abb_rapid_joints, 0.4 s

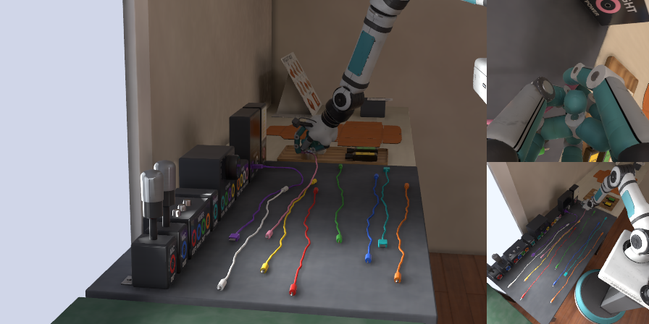R joints 42 67 87 -9 -18 78, 611 -477 56, 55 -43 -72, -41 -89 21, 14, tips 0 13 126, 10 -8 146, 4 13 147, 15 -10 105, 22 8 81. Torso joints 813. Base. Camera 361 1780 519, 19 -96 -21, -98 -19 0
MoveAbsJ [41.8,66.7,87.0,-9.1,-17.8,78.0], vmax, fine, tool0;
g_MoveTo 13.5;
Set_thumb [0.0,12.9,126.0];
Set_index [9.6,-7.7,145.8];
Set_middle [4.3,13.1,147.1];
Set_ring [14.6,-10.0,104.6];
Set_little [21.9,8.1,81.0];
Set_torso [812.7];
Set_base [0.0,0.0,0.0];

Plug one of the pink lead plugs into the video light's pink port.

MoveAbsJ [45.7,68.8,81.1,-51.3,-18.3,106.4], vmax, fine, tool0;
g_MoveTo 20.1;
Set_thumb [0.0,27.7,100.6];
Set_index [0.7,6.2,138.2];
Set_middle [5.4,-3.4,140.0];
Set_ring [12.1,-16.7,93.2];
Set_little [19.7,6.0,93.3];
